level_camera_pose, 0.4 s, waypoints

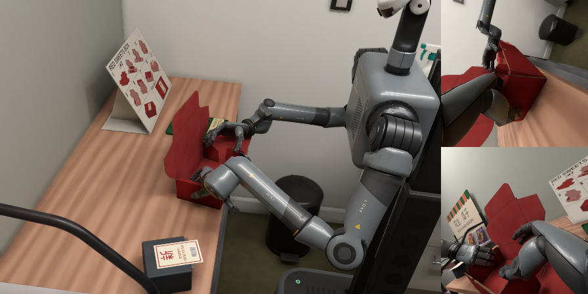R 65 843 1243, -24 25 -94, -93 -33 15, 68, tips 23 8 124, 28 92 125, 6 92 125, -17 98 120. L -23 889 1046, -58 78 23, -31 5 -95, 8, tips 17 -36 123, 25 -60 125, 6 -60 124, -14 -62 121. Base. Camera 931, 3 56 82, 100 -6 0
R516711561476525406407467515068t500500500i500500500m500500500r500500500 L494722511442578523469505405008t500500500i500500500m500500500r500500500 B500500500

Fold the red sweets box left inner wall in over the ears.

R516715561477524406406471516074t494494499r501495501 L492724512424561522472500404005t500498499i500502500m500502500
